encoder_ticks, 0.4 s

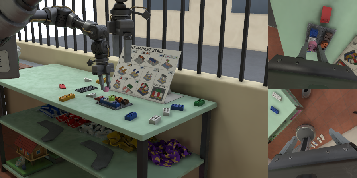R joints 132 40 -116 117 -78 29 163, 459 -292 363, 0 0 -100, 0 -100 0, 110. L joints 88 39 -107 92 -63 0 76, 559 276 95, 7 -15 -99, 91 41 1, 30. Torso joints 764. Base. Camera 111 -1333 560, 34 90 -27, 94 -35 0
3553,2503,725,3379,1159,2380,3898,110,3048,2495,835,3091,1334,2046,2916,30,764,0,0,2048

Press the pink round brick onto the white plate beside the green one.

3553,2504,725,3379,1159,2379,3898,110,3031,2492,836,3080,1350,2038,2914,0,764,0,0,2048
